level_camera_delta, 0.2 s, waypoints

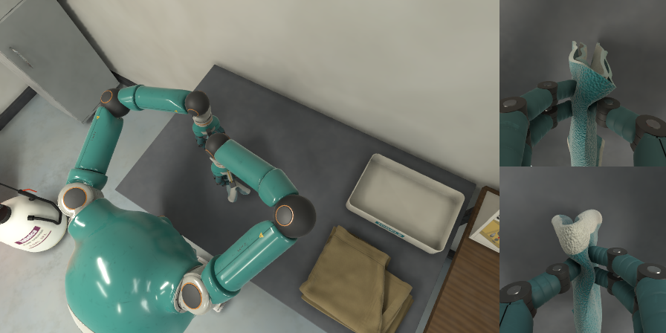R -168 999 383, -2 100 -2, -92 -3 -39, 4, tips 0 -9 144, 12 11 146, -12 12 146. L -236 999 524, -2 100 -2, 92 3 39, 4, tips 0 9 143, 12 -12 145, -12 -13 146. Base. Camera 1170, -9 92 39, 99 10 0

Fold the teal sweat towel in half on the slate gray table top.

R502502493498488501496t500528482i500478489m500478489 L484502484499487503496t500474484i500520490m500522490 B500500500
